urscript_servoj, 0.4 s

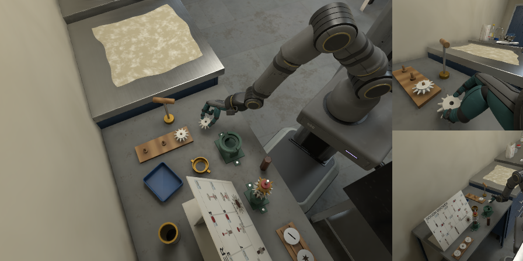R joints 43 38 -3 122 12 -33 51, 404 -348 52, 63 -5 -77, -9 -100 0, 21, tips 13 12 105, 13 53 106, 6 37 55. Torso joints 568. Camera 741 7 888, -29 -37 -88, -72 70 -5
servoj([0.7528, 0.6718, -0.0467, 2.1375, 0.2144, -0.5714, 0.8842])
rq_move(190)
set_thumb([0.013, 0.012, 0.105])
set_index([0.013, 0.053, 0.106])
set_middle([0.006, 0.037, 0.055])
set_torso([0.568])

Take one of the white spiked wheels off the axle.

servoj([0.7956, 0.7932, -0.0245, 2.0736, 0.1747, -0.6347, 0.9028])
rq_move(235)
set_thumb([0.014, 0.014, 0.105])
set_index([0.013, 0.051, 0.106])
